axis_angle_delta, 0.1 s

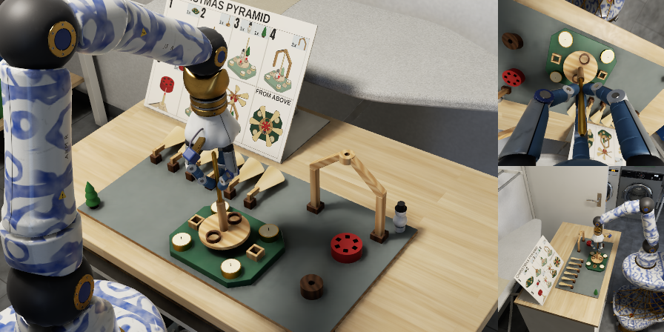R 433 -33 171, -2 1 -100, 35 94 0, 6, tips 0 -11 147, 10 6 147, -9 5 147. Base. Camera -375 -594 959, 67 41 -61, 47 -88 -8

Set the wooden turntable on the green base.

position: 0.0 0.0 1.1; gripper: 0.9; thumb: 0.0 -0.3 -0.1; index: 0.1 0.1 -0.1; middle: -0.2 0.1 -0.1
base: 0.0 0.0 0.0
